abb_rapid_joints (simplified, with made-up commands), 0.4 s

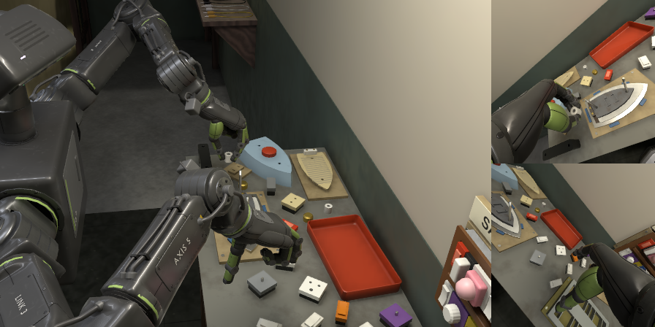R joints 123 69 -100 126 88 -71 40, 416 -225 156, 1 -1 -100, 94 34 0, 96, tips 15 -12 123, 23 106 124, 6 106 125, -10 40 66, -21 39 60. L joints 128 46 -106 129 80 -79 87, 412 140 146, 0 -1 -100, -100 -5 0, 8, tips 14 -34 124, 24 -57 126, 6 -58 125, -10 -43 56, -22 -42 51. Torso joints 269. Base. Camera 271 -856 782, 15 82 -55, 99 -16 3
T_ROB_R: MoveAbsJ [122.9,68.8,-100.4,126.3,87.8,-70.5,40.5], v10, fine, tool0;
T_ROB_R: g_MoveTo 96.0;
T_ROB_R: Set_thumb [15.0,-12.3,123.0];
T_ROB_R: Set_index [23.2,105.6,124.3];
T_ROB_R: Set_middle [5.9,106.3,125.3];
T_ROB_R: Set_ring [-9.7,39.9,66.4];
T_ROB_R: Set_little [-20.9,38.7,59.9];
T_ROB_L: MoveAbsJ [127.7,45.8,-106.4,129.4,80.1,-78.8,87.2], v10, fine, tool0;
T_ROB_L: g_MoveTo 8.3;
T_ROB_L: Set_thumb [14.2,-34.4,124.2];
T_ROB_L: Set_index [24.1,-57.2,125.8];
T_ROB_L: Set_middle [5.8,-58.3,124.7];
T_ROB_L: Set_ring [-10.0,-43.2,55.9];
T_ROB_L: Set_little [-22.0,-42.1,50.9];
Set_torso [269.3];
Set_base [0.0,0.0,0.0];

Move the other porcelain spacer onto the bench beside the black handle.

T_ROB_R: MoveAbsJ [122.9,68.8,-100.4,126.3,87.8,-70.6,40.4], v10, fine, tool0;
T_ROB_R: Set_thumb [14.9,-12.0,123.1];
T_ROB_R: Set_index [23.3,105.6,124.3];
T_ROB_R: Set_middle [5.5,106.3,125.3];
T_ROB_R: Set_ring [-9.8,39.9,66.7];
T_ROB_R: Set_little [-21.2,38.9,60.3];
T_ROB_L: MoveAbsJ [124.4,58.0,-113.5,136.4,70.1,-76.0,84.8], v300, fine, tool0;
T_ROB_L: g_MoveTo 0.0;
T_ROB_L: Set_thumb [17.5,-46.4,120.4];
T_ROB_L: Set_index [22.9,-49.3,122.9];
T_ROB_L: Set_middle [5.7,-54.3,122.9];
T_ROB_L: Set_ring [-10.1,-43.5,55.6];
T_ROB_L: Set_little [-21.6,-42.1,51.1];
Set_base [-0.1,0.1,0.0];
